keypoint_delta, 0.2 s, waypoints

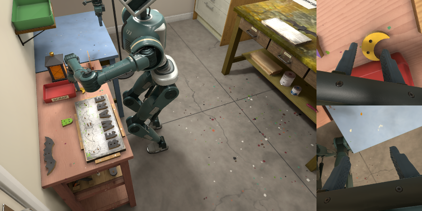R -403 799 1517, 0 100 0, -19 0 98, 70. L -487 989 1047, 0 100 0, -32 0 -95, 42. Base. Camera 1027, 1 74 67, 100 -1 0

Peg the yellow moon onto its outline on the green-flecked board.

R500500500 L501507500500500500500500500 B500500500
